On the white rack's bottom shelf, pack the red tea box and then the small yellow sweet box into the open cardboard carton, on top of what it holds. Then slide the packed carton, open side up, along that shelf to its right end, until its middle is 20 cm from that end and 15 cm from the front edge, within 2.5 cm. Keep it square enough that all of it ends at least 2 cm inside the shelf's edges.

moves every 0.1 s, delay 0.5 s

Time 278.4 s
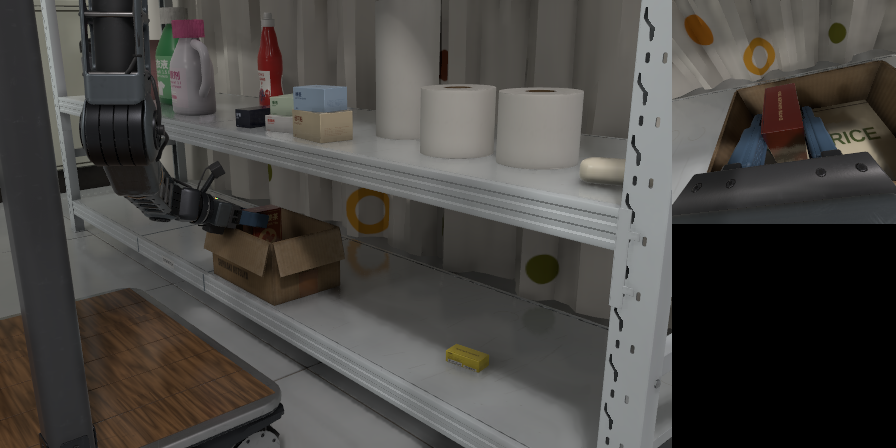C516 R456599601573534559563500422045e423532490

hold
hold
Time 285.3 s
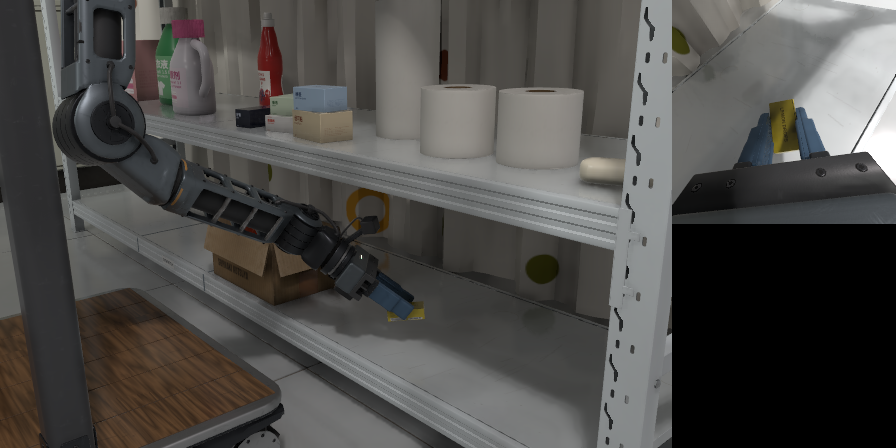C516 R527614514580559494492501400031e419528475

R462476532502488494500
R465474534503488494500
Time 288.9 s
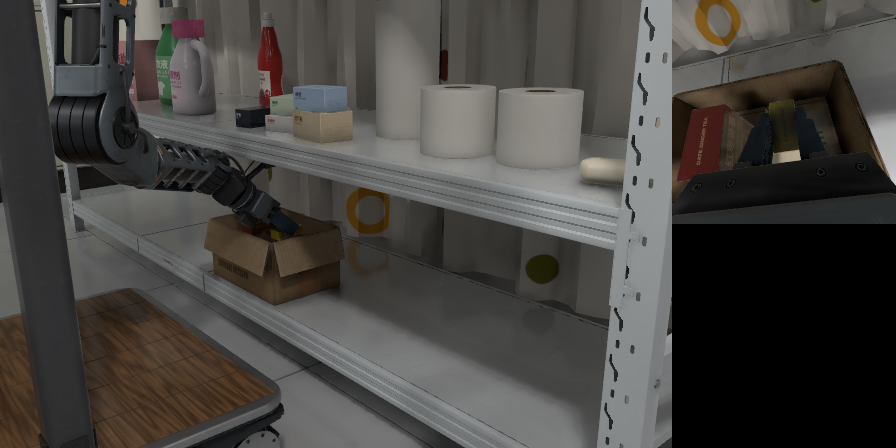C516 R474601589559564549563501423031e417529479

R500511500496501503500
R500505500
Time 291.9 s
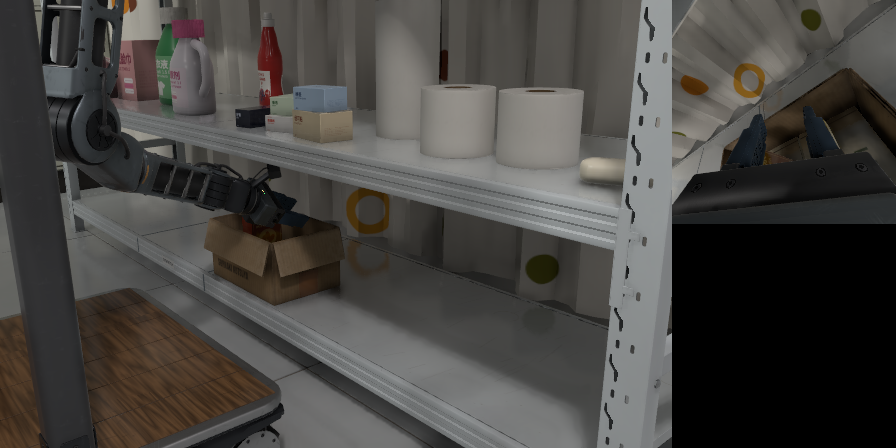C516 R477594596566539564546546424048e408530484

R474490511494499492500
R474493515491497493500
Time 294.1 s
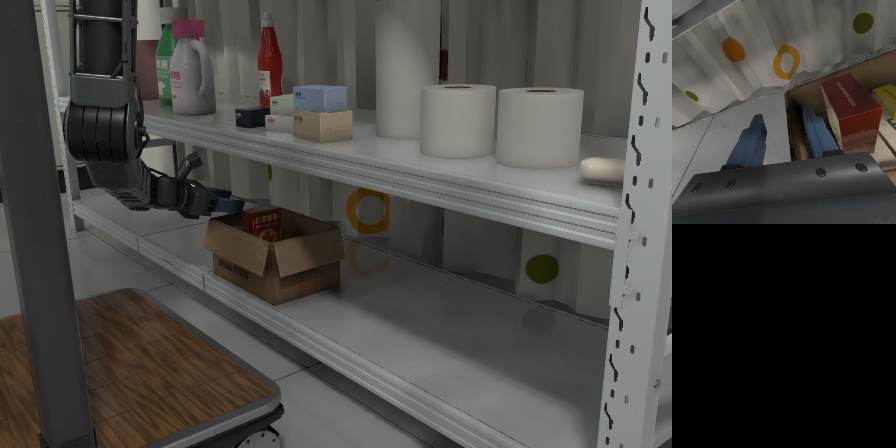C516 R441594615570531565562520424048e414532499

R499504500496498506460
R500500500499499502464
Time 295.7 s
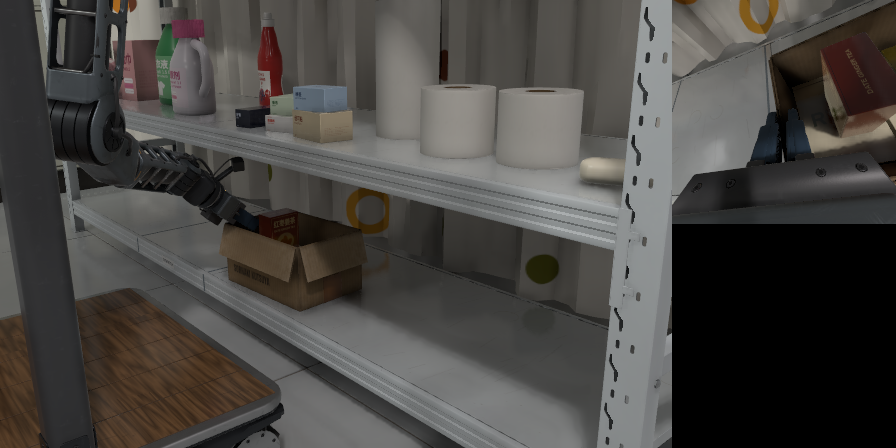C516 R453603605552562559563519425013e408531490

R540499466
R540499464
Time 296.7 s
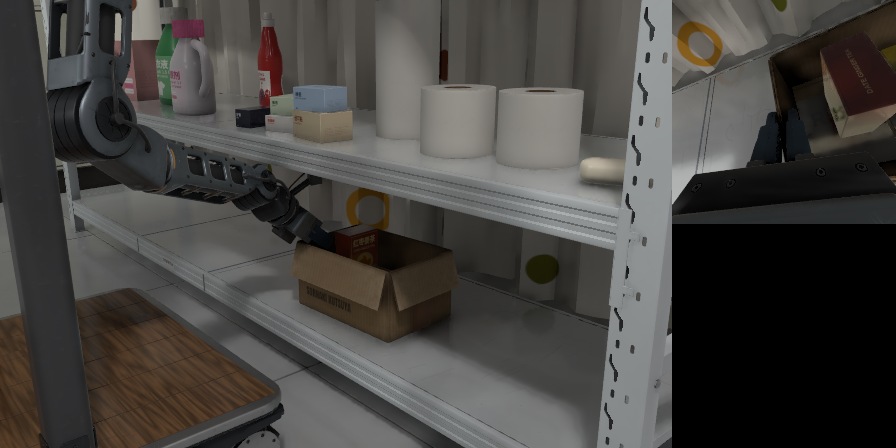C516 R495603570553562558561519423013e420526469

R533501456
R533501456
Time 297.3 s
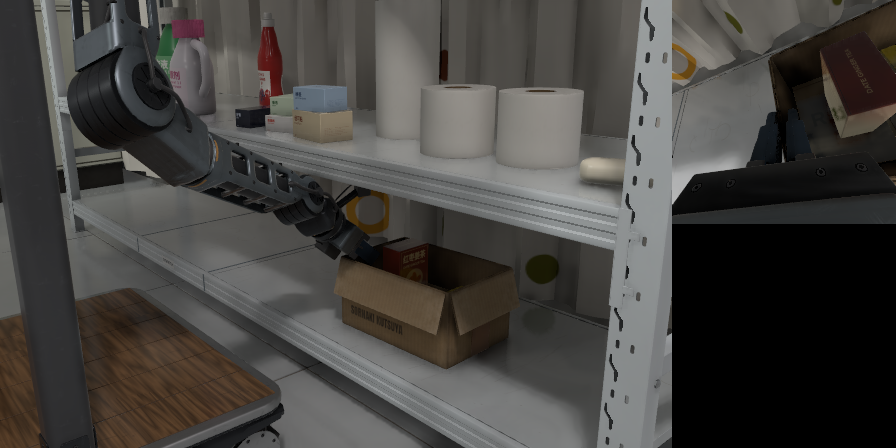C516 R517603545553562558561520423013e438517453

R529503460
R526503464
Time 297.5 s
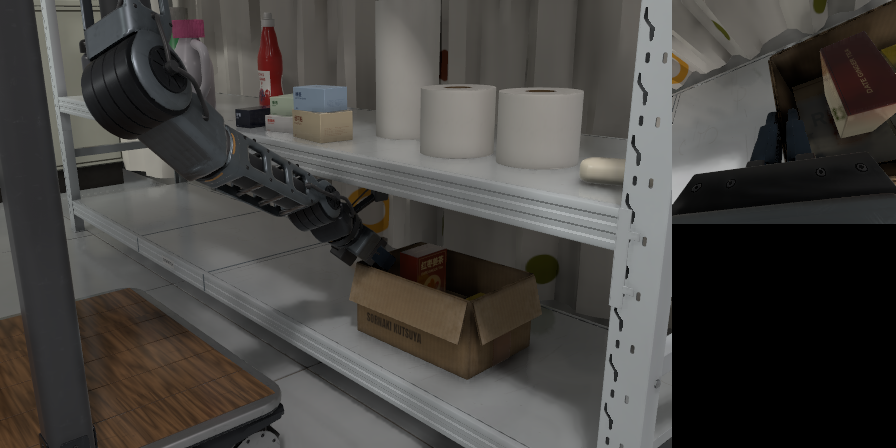C516 R524602537553562558561520423013e444513449

R523504468
R519504473e520490500
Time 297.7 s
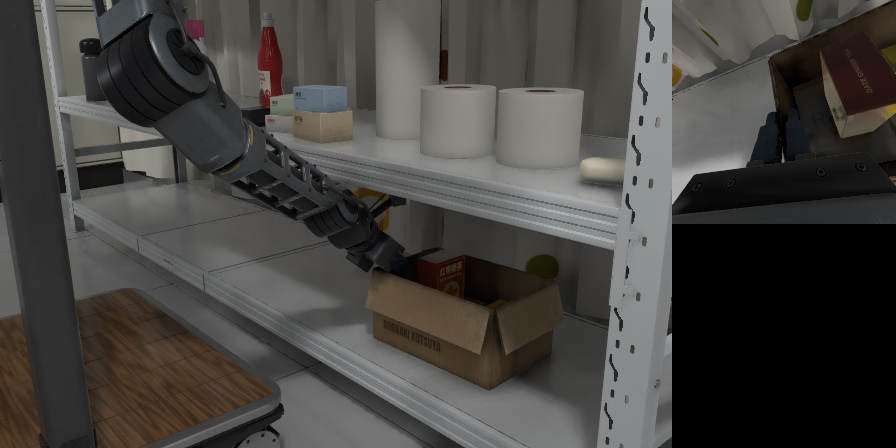C516 R530602529553562558561520423013e451509446

R517504475e518491501
R513504480
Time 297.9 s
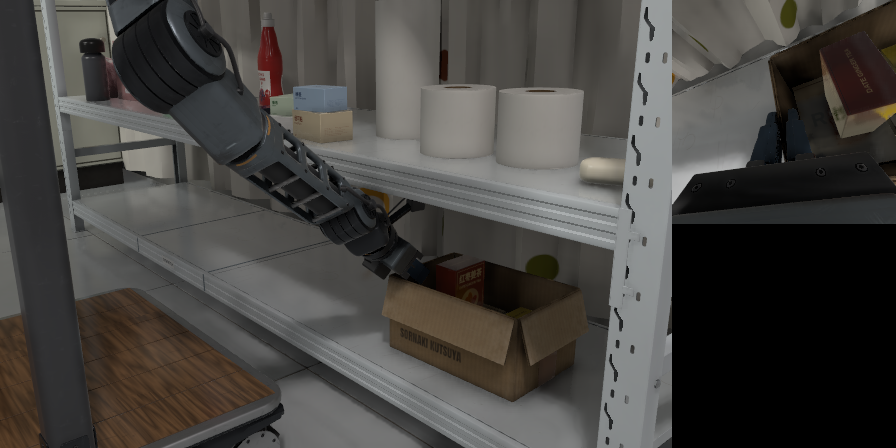C516 R537602520553561558561520423013e456505443

R510504484
R506504490
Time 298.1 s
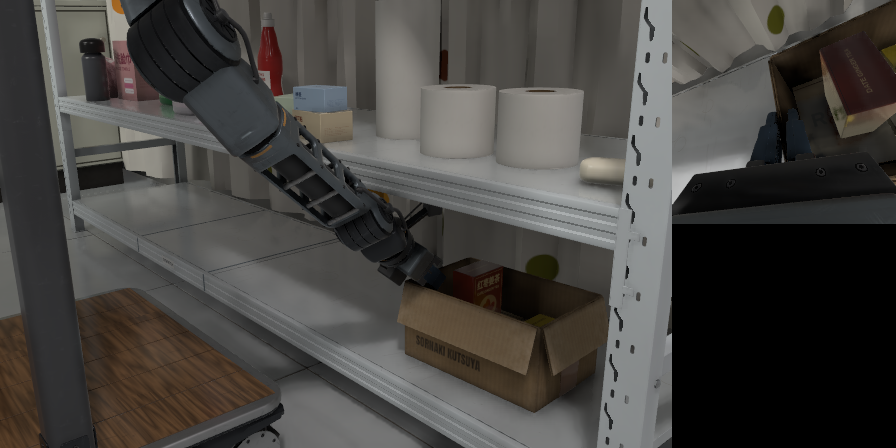C516 R541602515553561558561520423013e460502442

hold
hold
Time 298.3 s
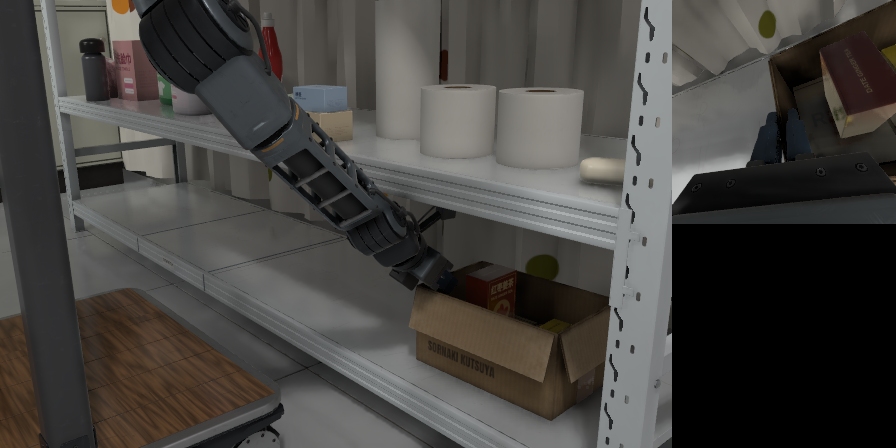C516 R546602509554561558561520423013e464500442

R501504495500501501529
hold
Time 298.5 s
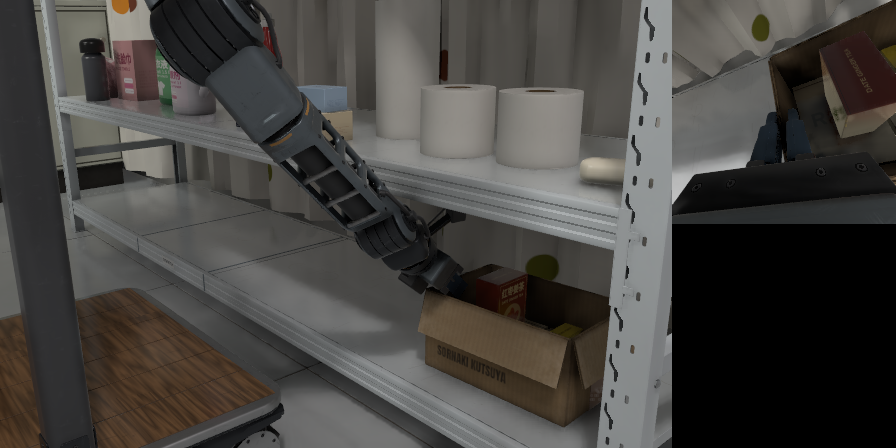C516 R549602505554561558561520423013e467498442

hold
hold
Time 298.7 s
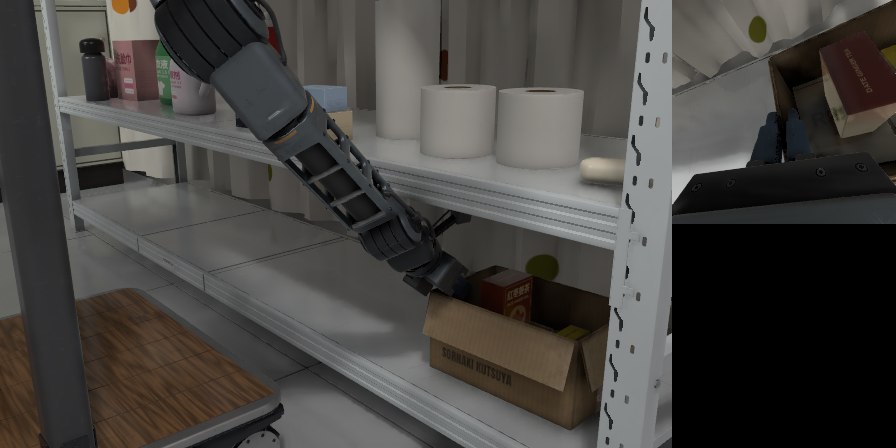C516 R550602504554561558561520423013e468498442

hold
R501501499500501501500
hold
R500498500
R499497500
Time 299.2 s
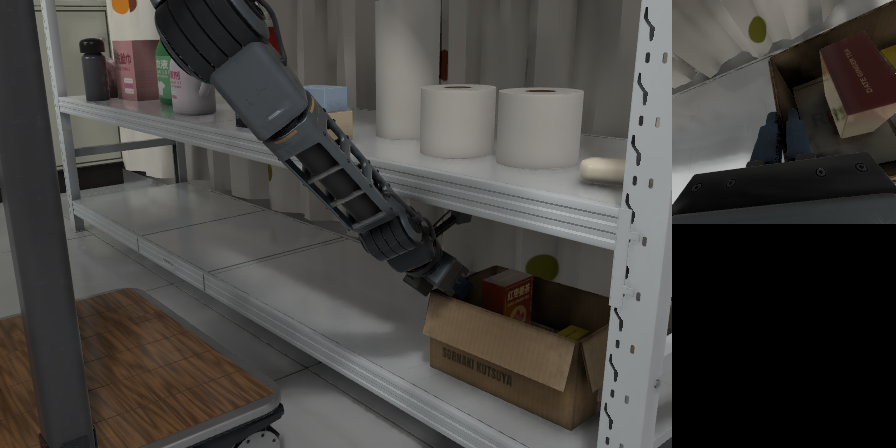C516 R550602504554561558561520423013e468498442

R499492502503502497500
R499486505505504493500
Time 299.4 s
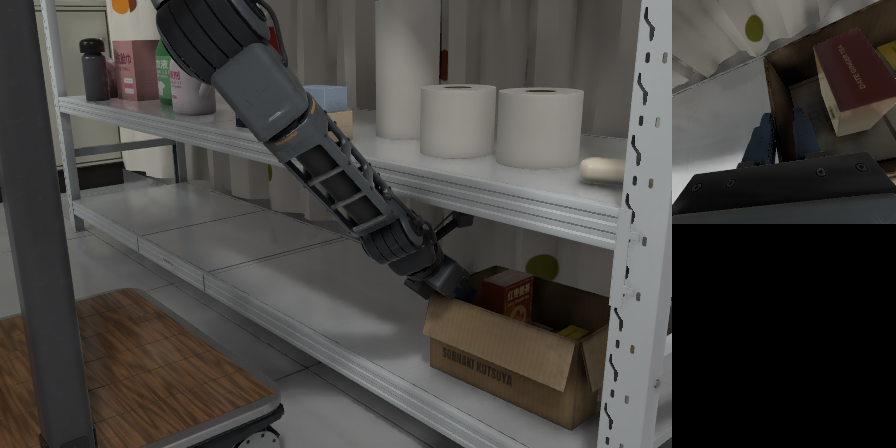C516 R551603503554561558560520423030e468498443

R500482506507507490500
R501480505509509488500
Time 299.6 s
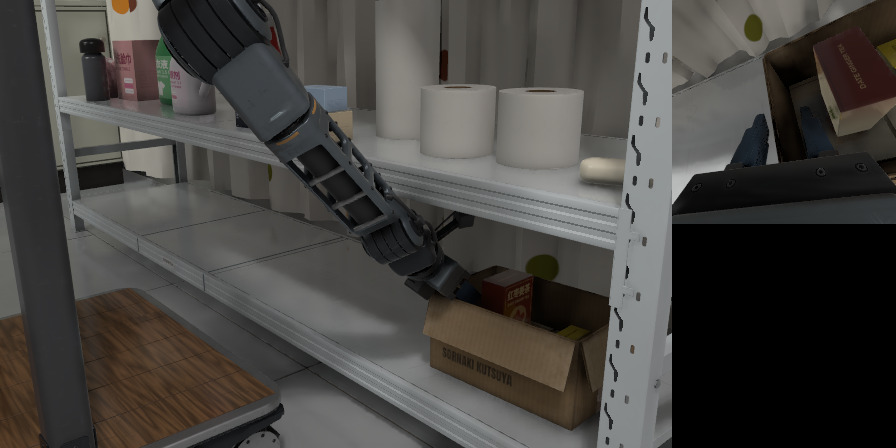C516 R551603503554562557560520422042e468498443

R500484504510510487500
R498488502510511487500
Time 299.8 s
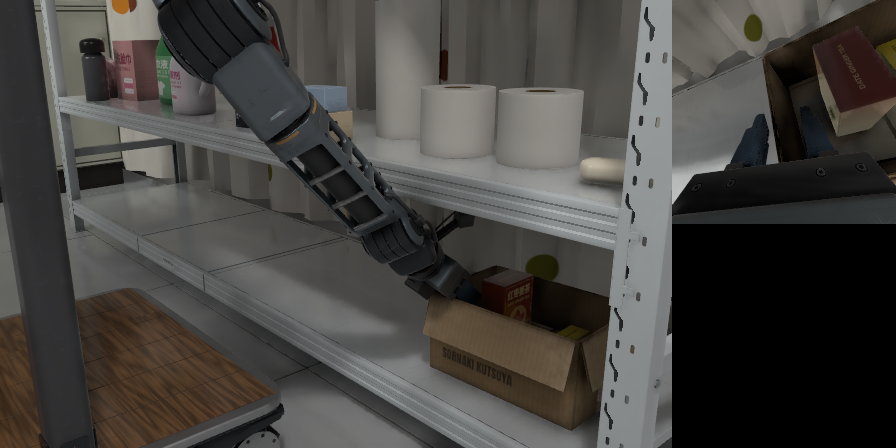C516 R551603503554562557560520422042e468498443

R495490498509510488500
R491490495508508489500
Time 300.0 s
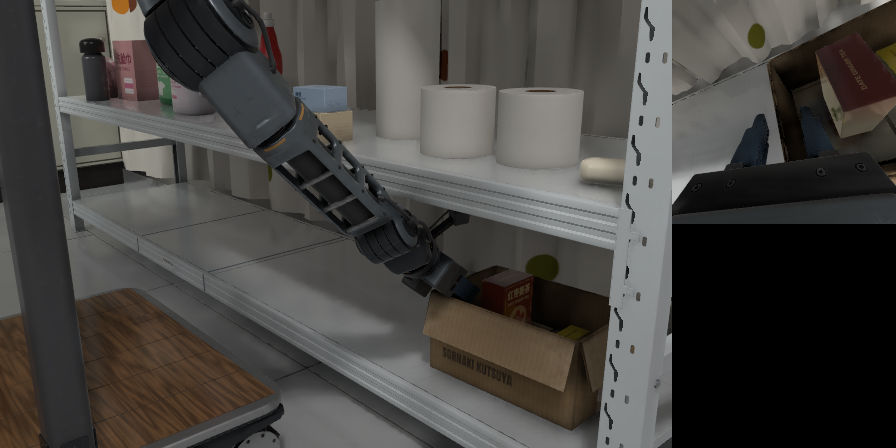C516 R551600504558557558558521421042e463501442

R485489490506507490500
R479488486504507491500
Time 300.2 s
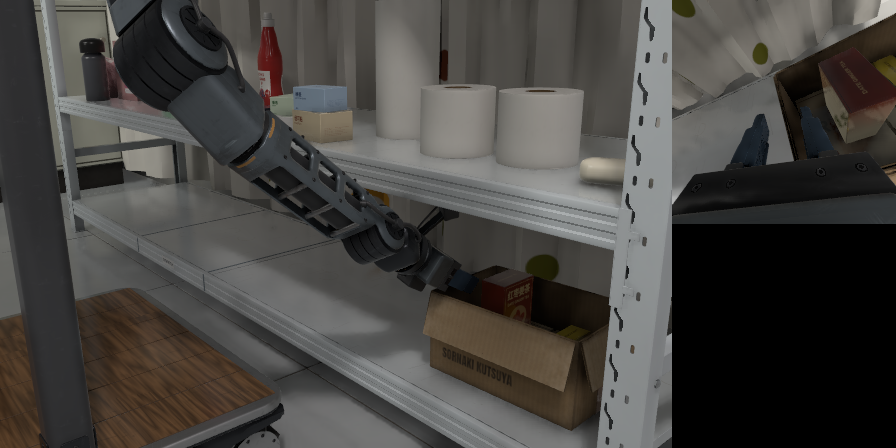C516 R551597505566548557555521419042e453507444

R471487482500506494500
R465487479497504496500e457494493
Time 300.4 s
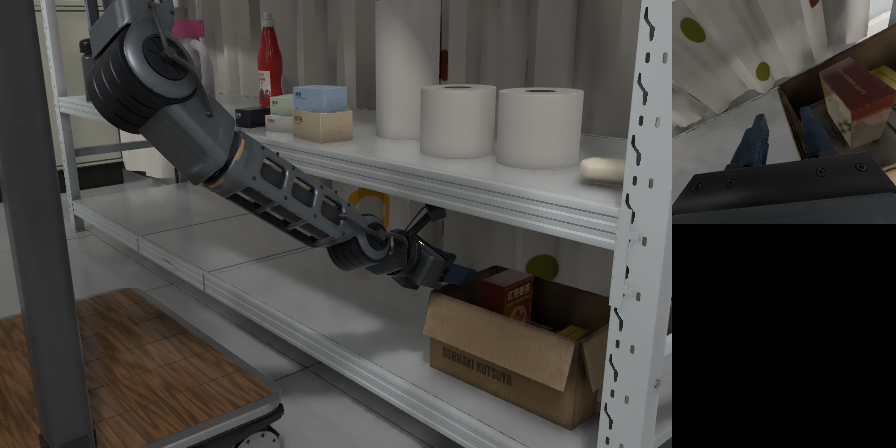C516 R550594506575537555550523416042e443514449

R465488479496502498500e462489488
R468491482495501500500e469487486
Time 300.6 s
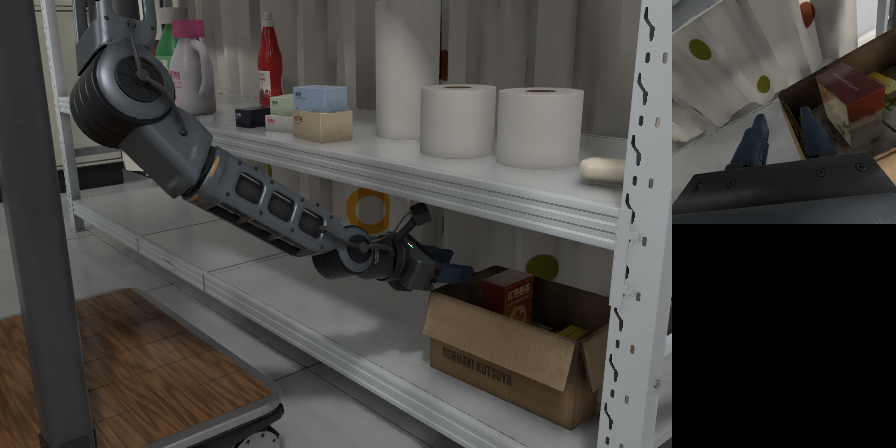C516 R548593505581527552547524415042e435518454

R474493485495499502500e478485483
R480494489496497502500
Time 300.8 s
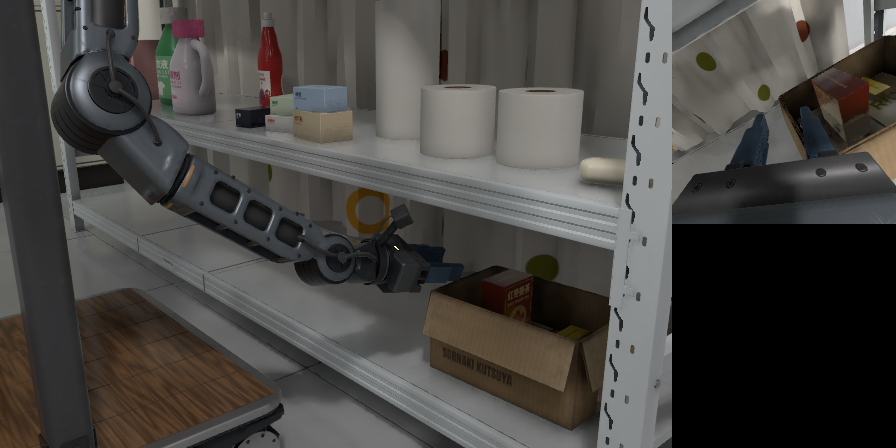C516 R543590501585520548544523413042e427520456

R489496494498497501500
hold
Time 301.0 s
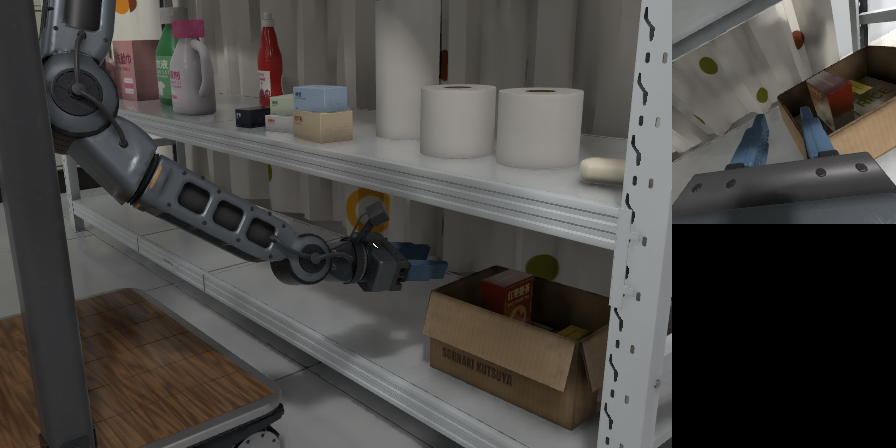C516 R536588497587519545541520411042e417519455

hold
hold
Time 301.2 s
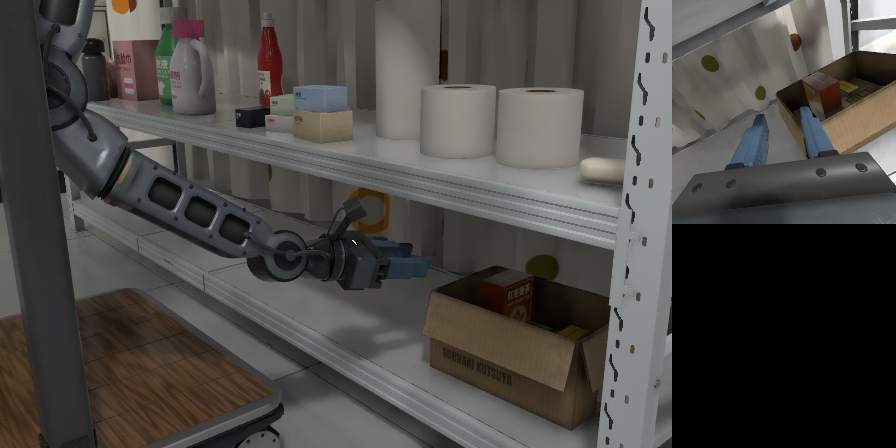C516 R529586493588520543540517410042e410516452

hold
hold
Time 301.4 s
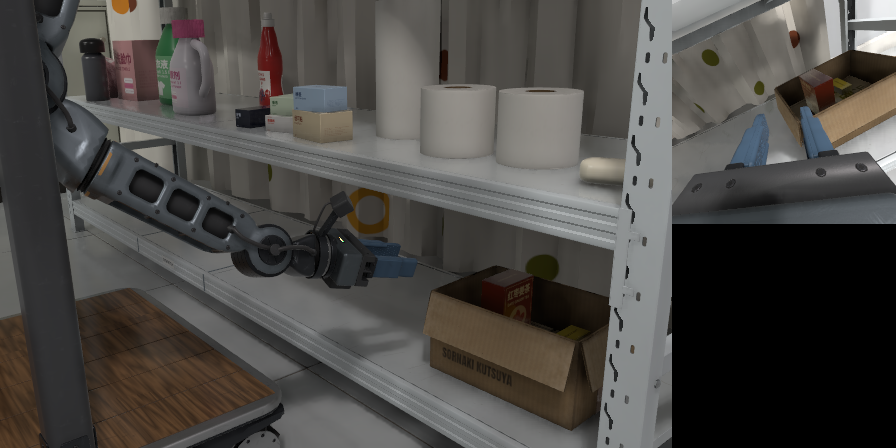C516 R524585490587523544541514410042e407513448

hold
hold
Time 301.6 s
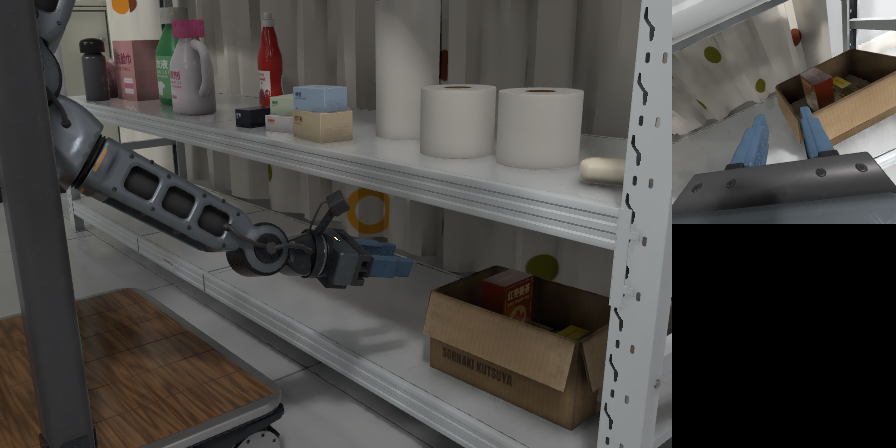C516 R523585490586524545542514411042e407512447

hold
hold
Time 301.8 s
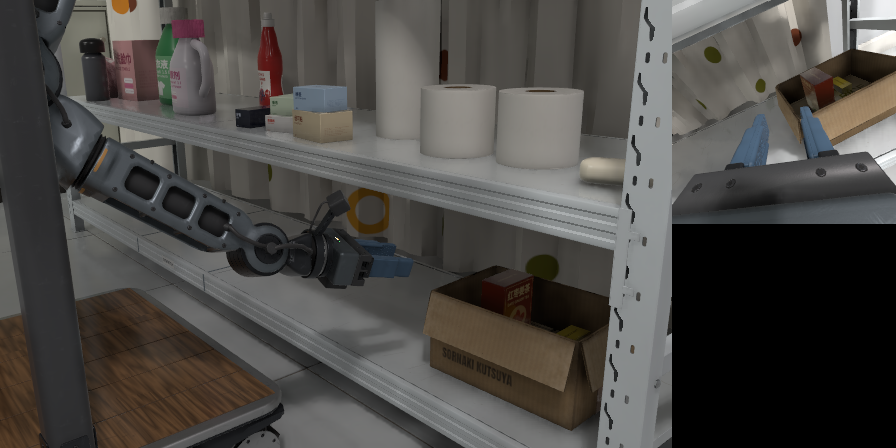C516 R523585490586524545542514411042e407512447

hold
hold
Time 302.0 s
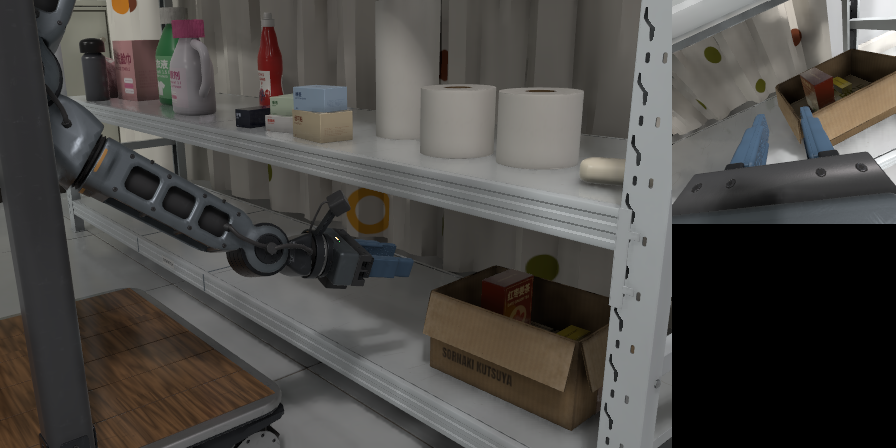C516 R523585490586524545542514411042e407512447

hold
hold
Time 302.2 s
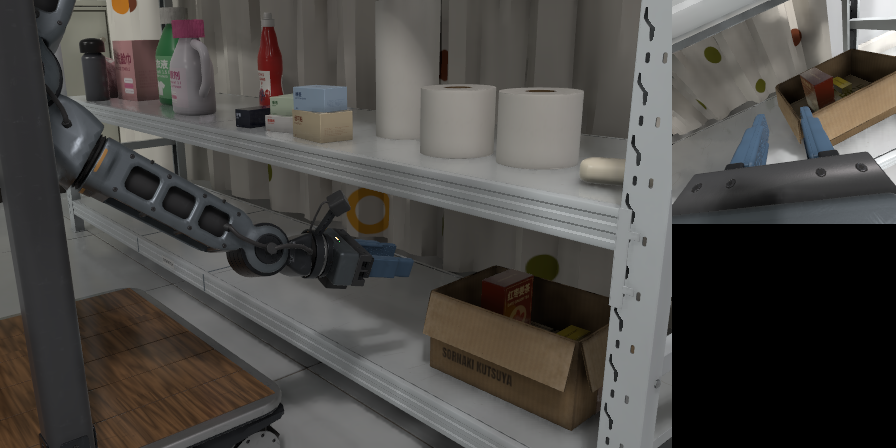C516 R523585490586524545542514411042e407512447

hold
hold
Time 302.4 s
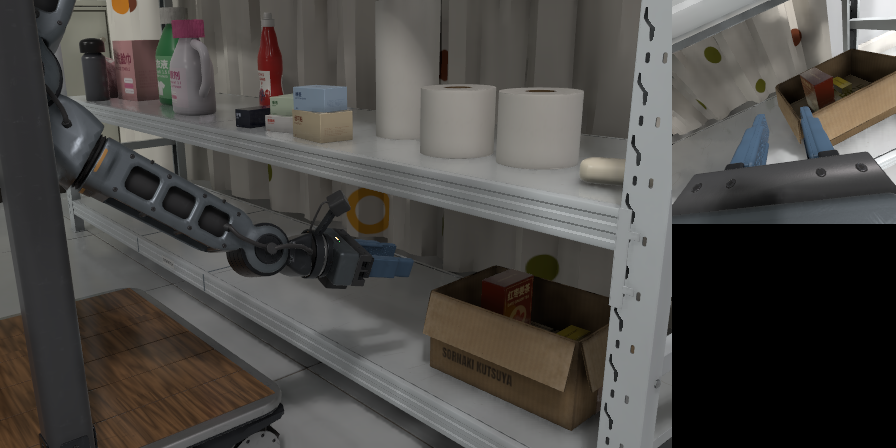C516 R523585490586524545542514411042e407512447

done
